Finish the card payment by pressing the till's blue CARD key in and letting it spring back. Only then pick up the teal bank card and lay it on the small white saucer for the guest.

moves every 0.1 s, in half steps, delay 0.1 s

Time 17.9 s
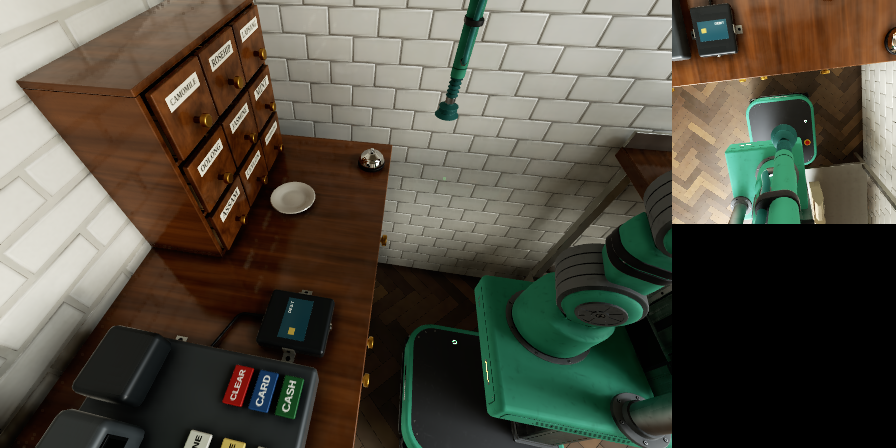C550 R538562353499600499513501599040e618528320

hold
R492504491499498502500
R479512476501496504500
R464522456501490509500
R451532439502486513500
R446540429501484515500
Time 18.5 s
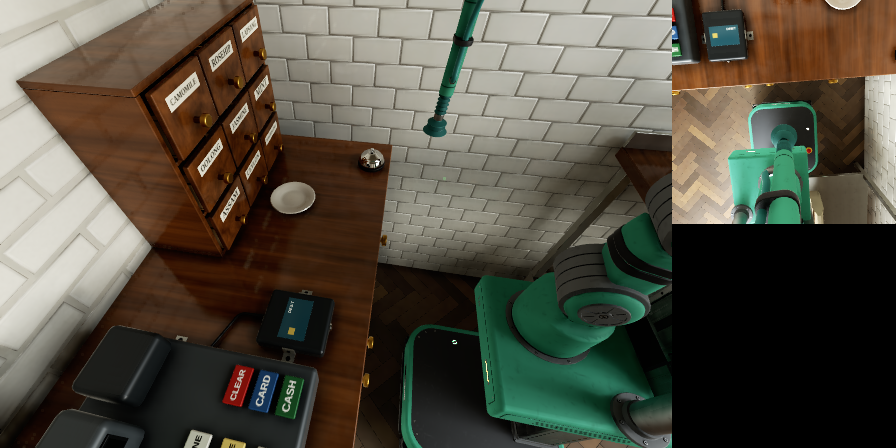C550 R532566346494600500507500600040e620528320

R445542426500482517500
R444544428500480519500
R446546429499480521500
R448550429500478523500
R448550429500478523500
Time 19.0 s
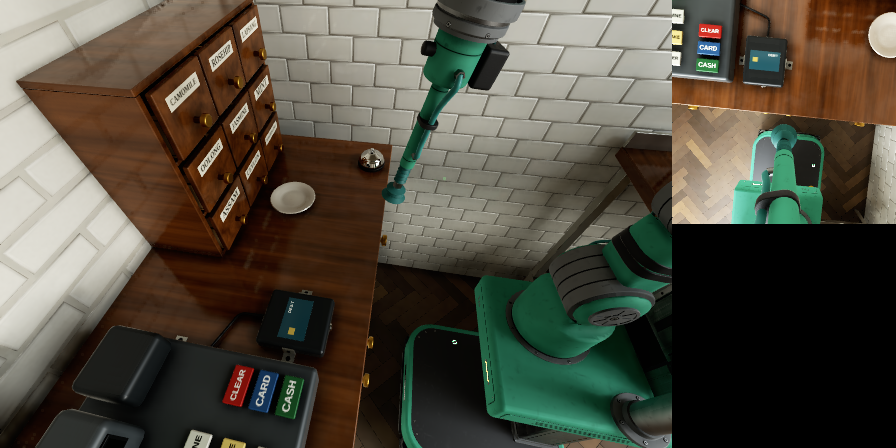C550 R517578326479598500489498599040e625529321

R448550429499478523500
R447552431499476523500
R447554433500476523500
R446554435501478522500
R448556436501478522500
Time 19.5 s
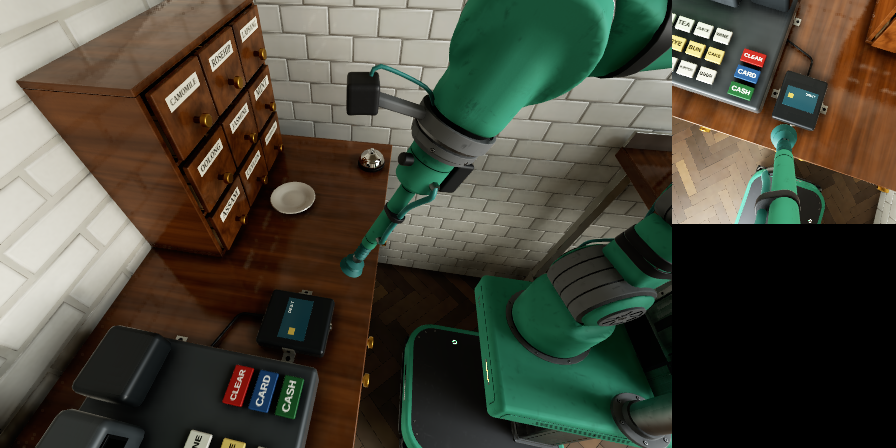C550 R502593306461592495469492595040e628530323

R448560436501478522500
R447560439499478521500
R445562443499480521500
R446566448500480519500
R445566451500482519500
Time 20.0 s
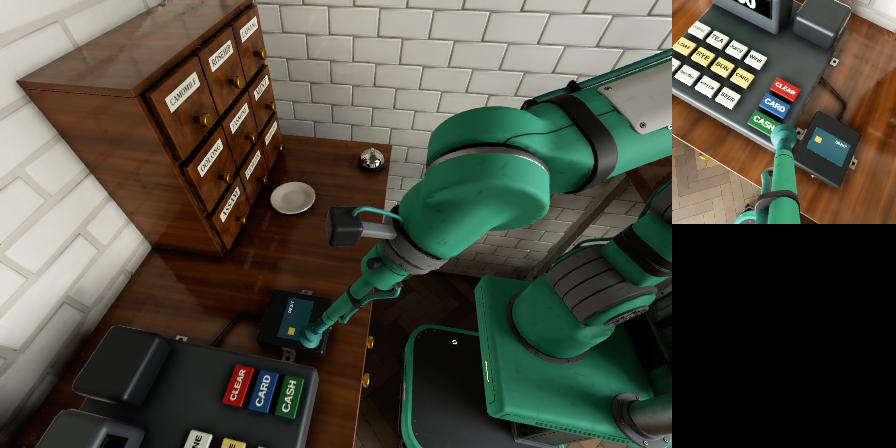C550 R488610289447584488454483587040e621530324

R452560462501486515500
R464548477501488511500
R476528490499492508500
R490510499
R499500502
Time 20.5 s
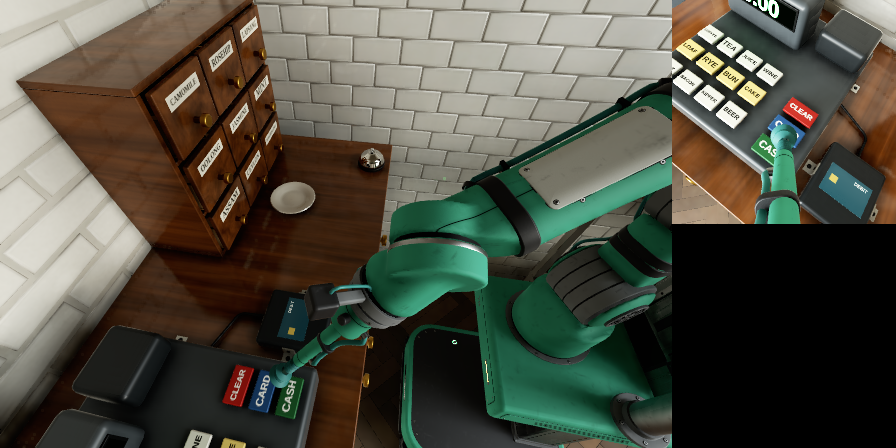C550 R478623281440578483447478582040e611532321

hold
hold
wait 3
R499496502
hold
hold
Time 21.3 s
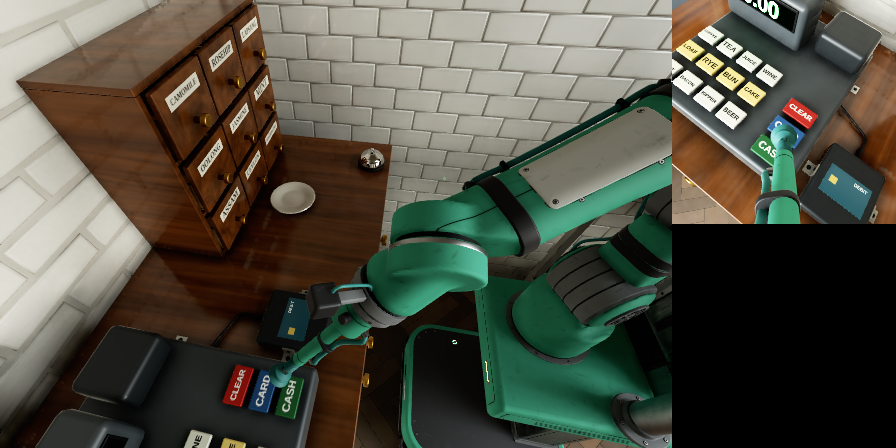C550 R478622282440578482447477581040e611532321

R499502502
R489520502
R475542500
R461564497
R453574496
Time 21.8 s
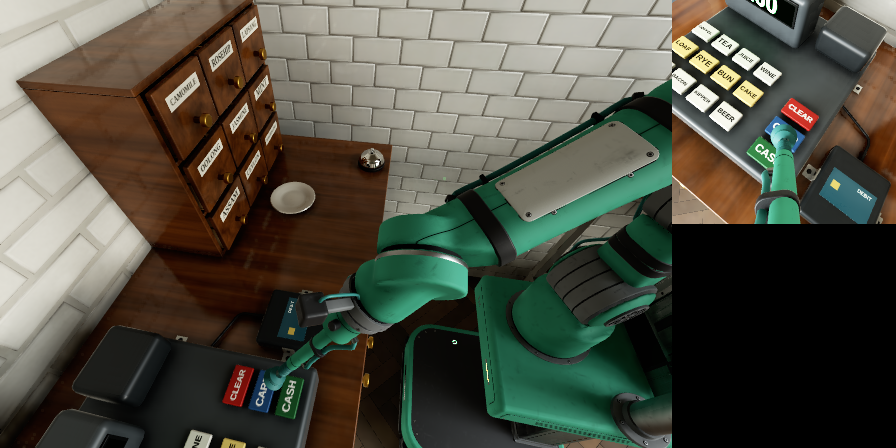C550 R474629281440578482447477581040e607532320

R457564496
R470546496
R478530497
R482522496
R491514497
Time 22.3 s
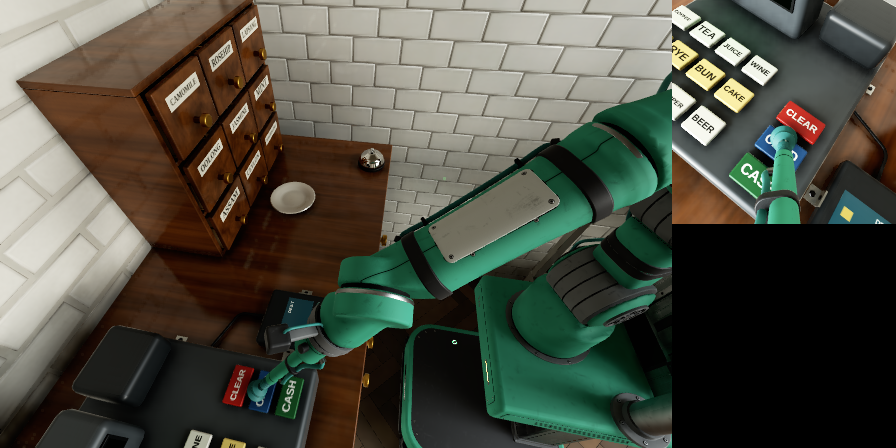C550 R464643280440578482447477581040e592536316

hold
hold
R520480511500502494500
R533460522502504488500
R534454541503508478500
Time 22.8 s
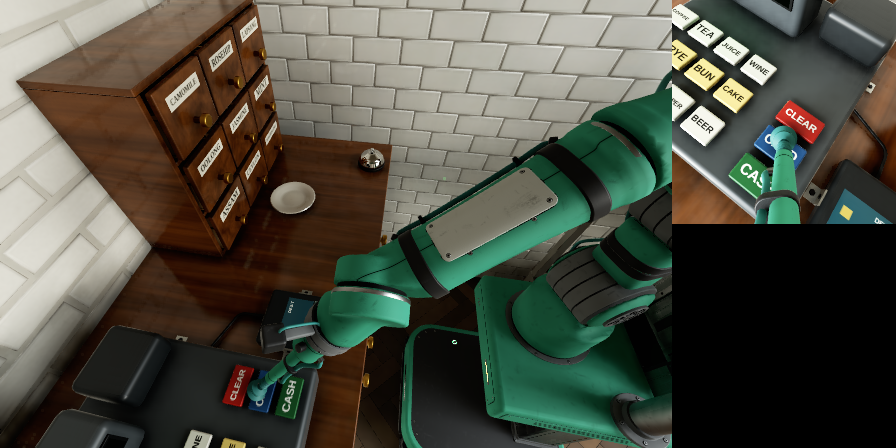C550 R466641281443580483447479582040e591536316

R530460559505512468500
R525470570506514464500
R522482571506512464500
R518492570506512464500
R516500571509514463500
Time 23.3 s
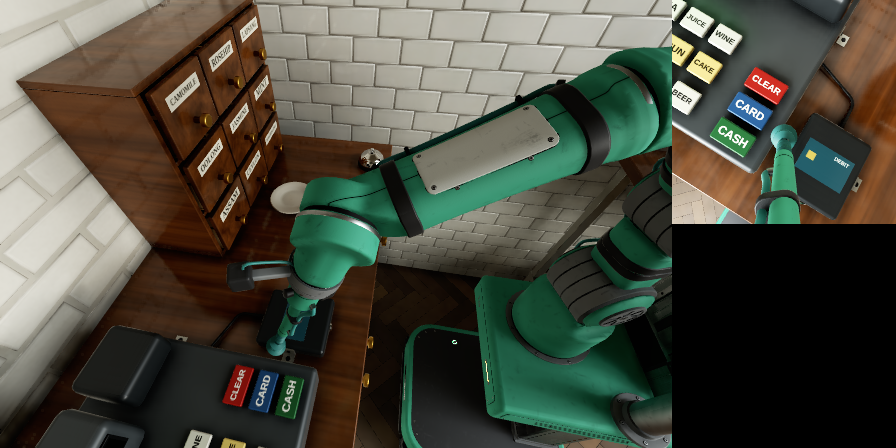C550 R473633298467594491451491587040e591534318

R515512573509512463500
R514524570508512465500
R512534557506510470500
R510536539503508478500
R506524521502504488500
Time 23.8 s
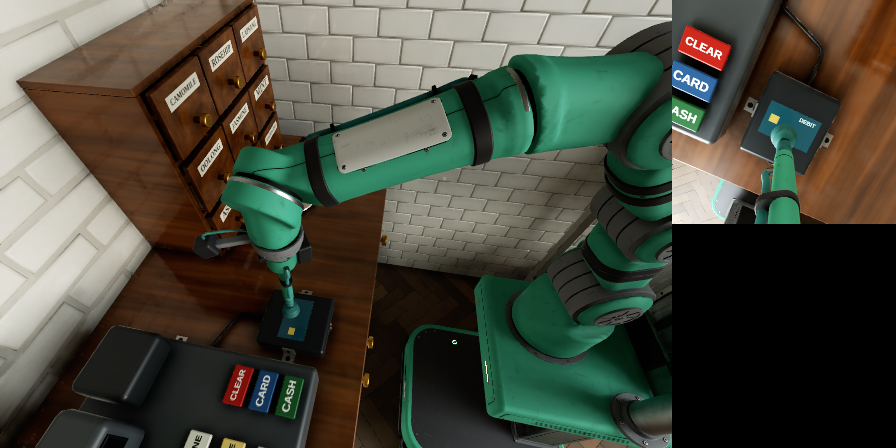C550 R477640315497600499459500591040e574539320

hold
hold
hold
hold
R502498501
R504498499
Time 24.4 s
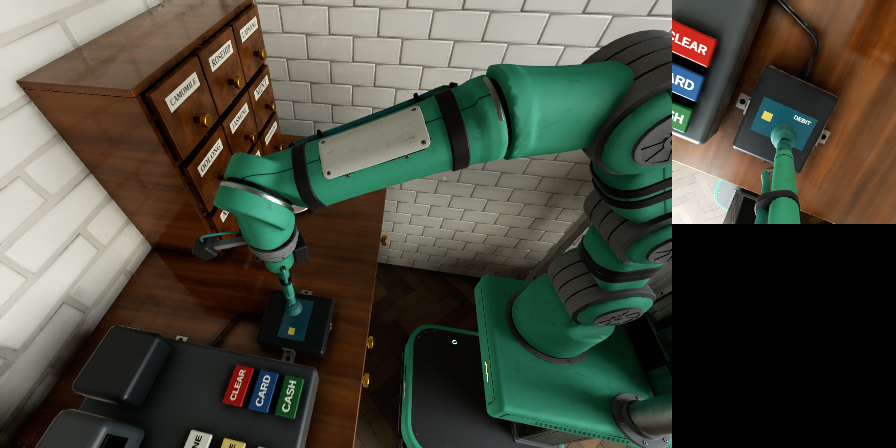C550 R477642317500600499460500592040e570541320

hold
hold
hold
R502520501
R500544500
R499552502
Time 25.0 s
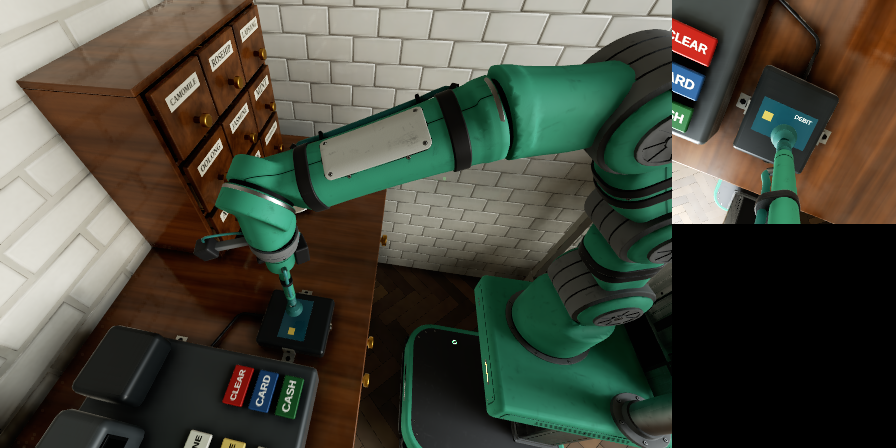C550 R477643316500600499460500592040e570541320

R499546502502500501500
R502532501
R502520501
hold
R502502501
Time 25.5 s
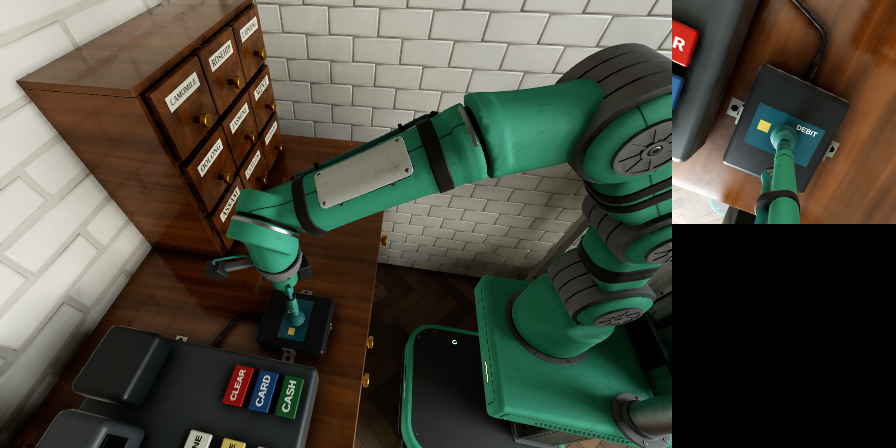C550 R477654316500600500460500592040e567543320

R502500501500500500460
hold
hold
hold
hold
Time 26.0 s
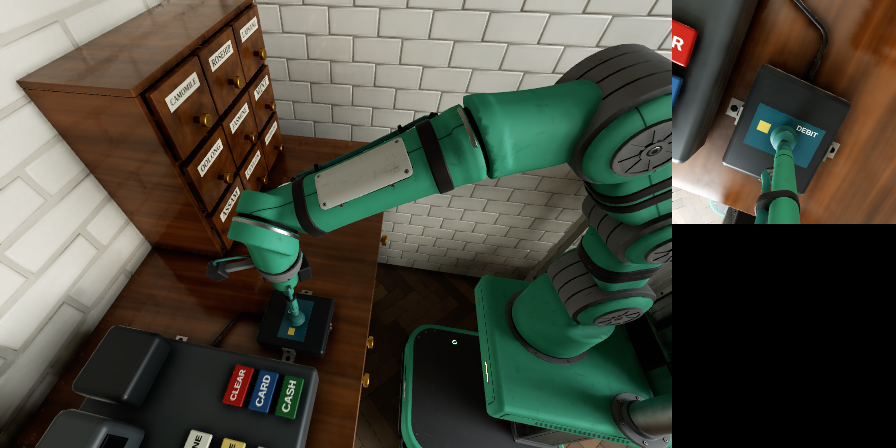C550 R477655316500600500460500592000e567543320

hold
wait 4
R499500502
hold
hold
R499478508
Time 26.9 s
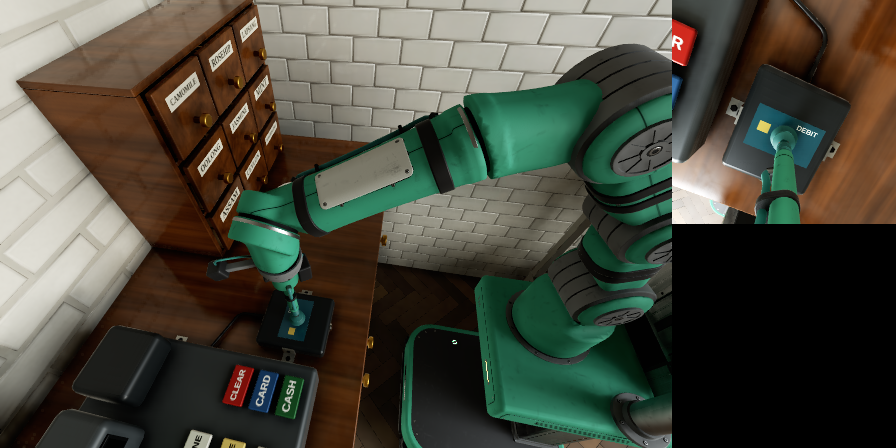C550 R477655316500600500460500592000e567543320

R497456520500502500500
R494446549500506500500
R491454575500510500500
R487464593500514500500
R488472597500516500500
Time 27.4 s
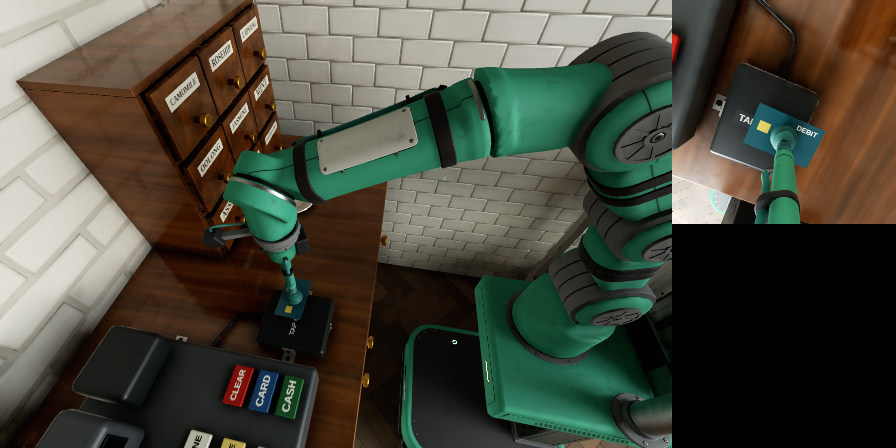C550 R476645326500600500464500593000e568542324

R489480600501518498500
R489486600503518499500
R488492602502518501500
R488494602502520501500
R487496599502522501500
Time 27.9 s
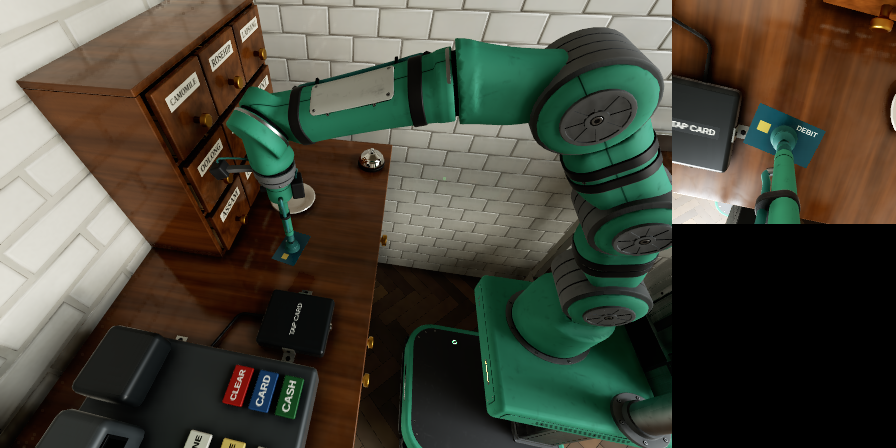C550 R473640354500600500480501598000e564544333

R487498599502520501500
R488502602502520501500
R488506602502520501500
R489508600502520501500
R489510600502518501500
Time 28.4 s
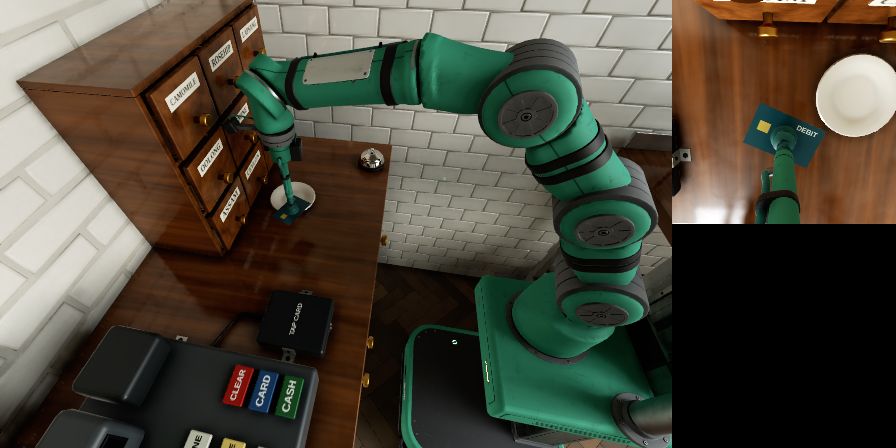C550 R470640382500600500500500600000e557551346

R488516597502516501500
R489522594502516501500
R492522573502512501500
R494520549502508501500
R498510525
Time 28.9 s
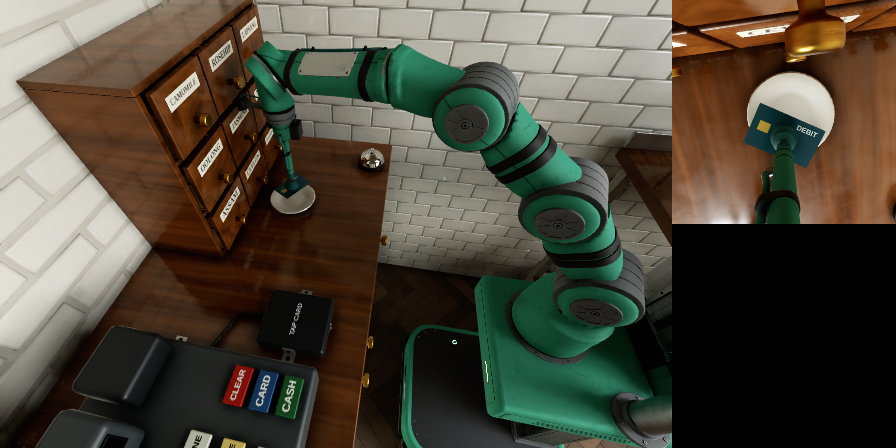C550 R467646407501600499515500599000e550563359

hold
hold
hold
hold
hold
hold
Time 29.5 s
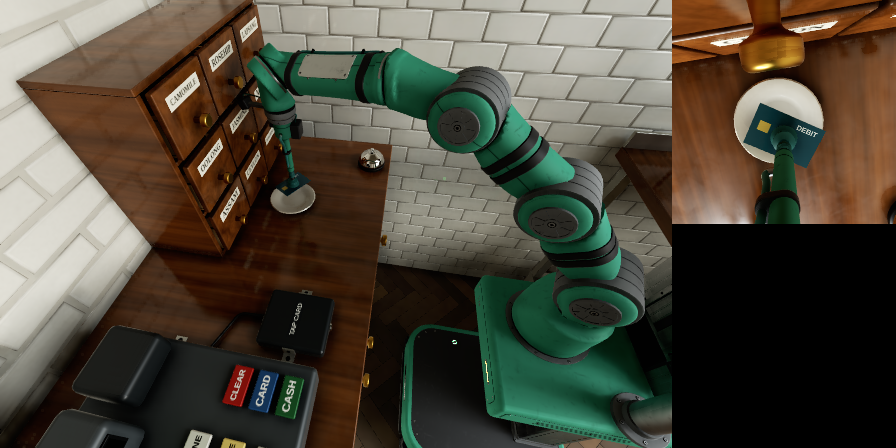C550 R466647410500600501517499599000e549565361

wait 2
R496516492
R493534489
R494542492499500502500
R499538496
R501530498
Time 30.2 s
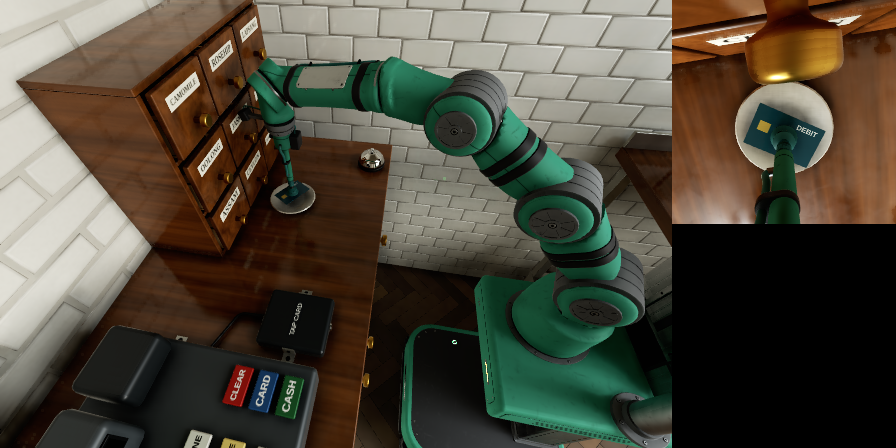C550 R465654408500600500517500599000e548566361

R500520500
R500512500
R502506501
hold
hold
R500500500500500500530
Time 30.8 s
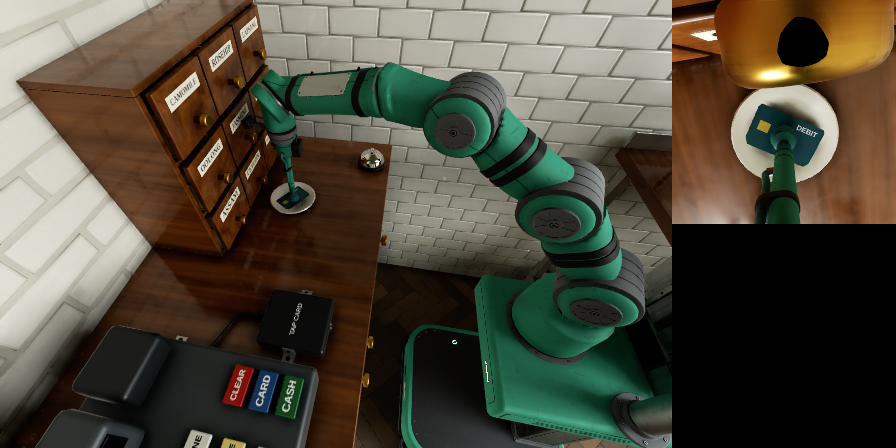C550 R465659408500600500517500599000e548567361

hold
hold
hold
hold
hold
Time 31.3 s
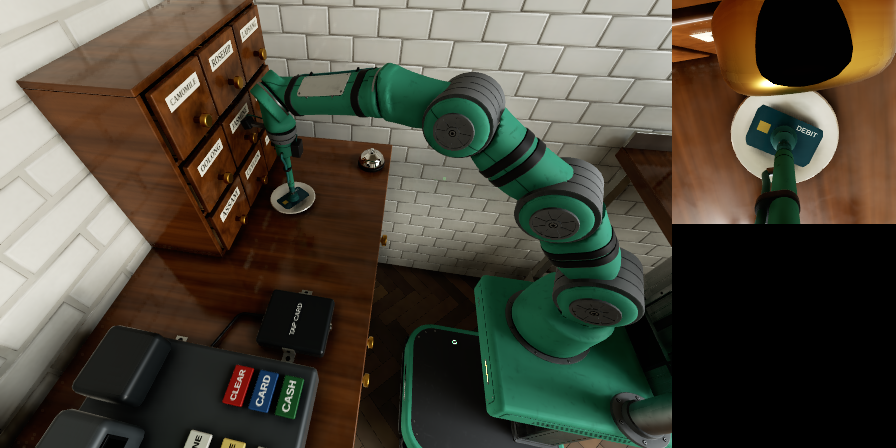C550 R465659408500600500517500599040e548567361

R503488499501500503500
R503466499504500506500
R505450498506500513500
R511448493510500520500
R515452493513500524500
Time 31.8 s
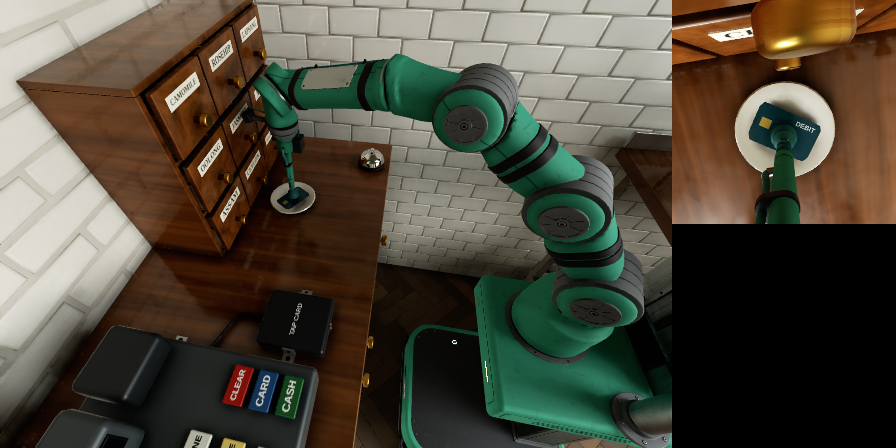C550 R465653408495600503517498599040e552561358

R518456489515500524500
R521464488515500524500
R524464487514500526500
R528466486514500526500
R530468485514500526500
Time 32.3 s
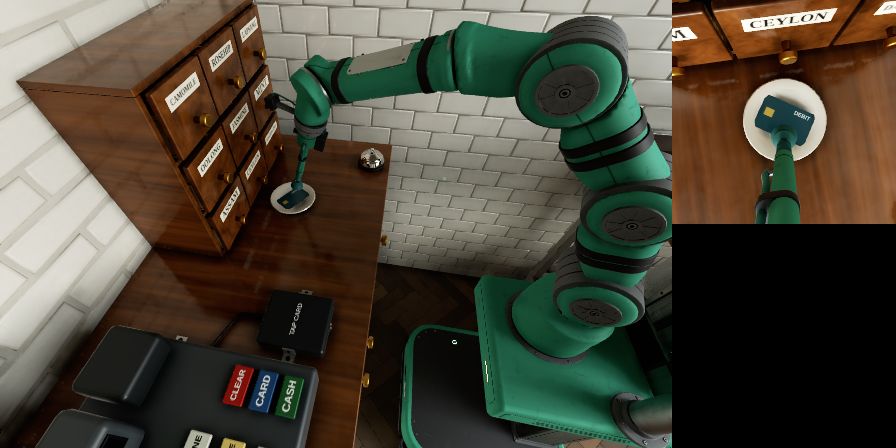C550 R470642405471594516518489598040e573544346

R534470482513500524500
R534472480512500521500
R524482487508500513500
R508492496502500505500
hold
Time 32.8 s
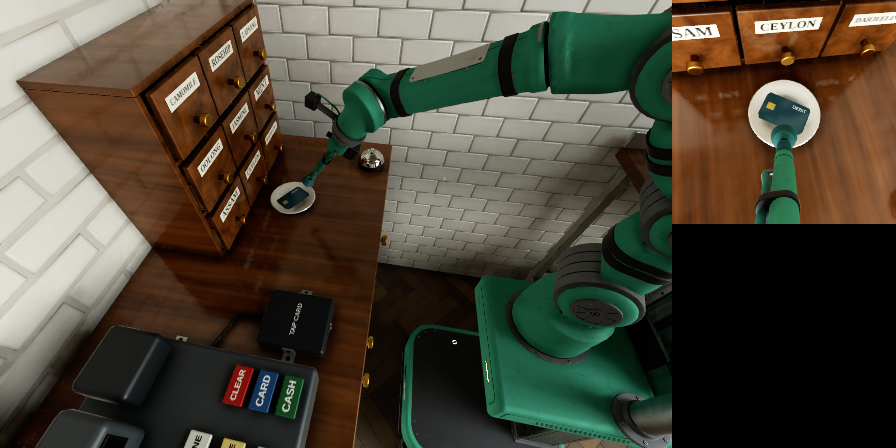C550 R478635401453584527521481596040e592536335

R500500500
hold
hold
hold
hold
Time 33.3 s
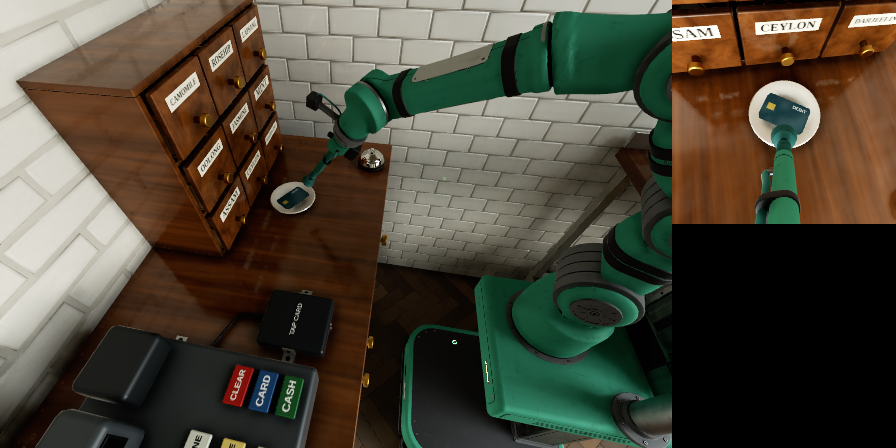C550 R478635400453584527521481596040e592536335

hold
hold
hold
hold
hold
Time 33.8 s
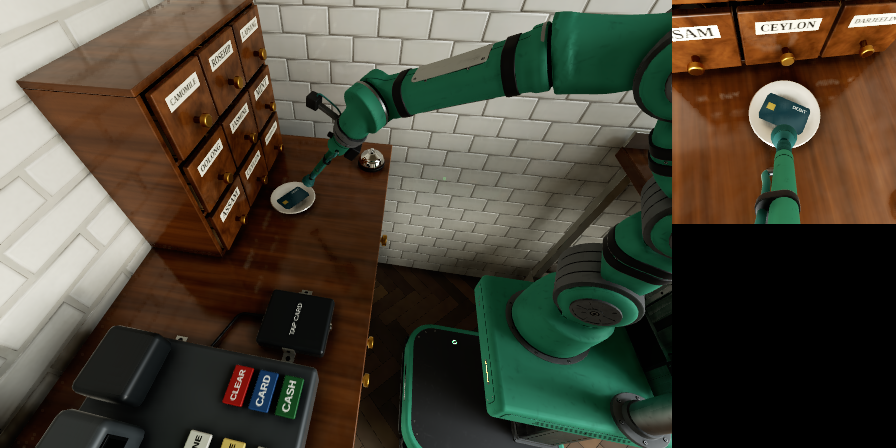C550 R478635401453584527521481596040e592536335

done
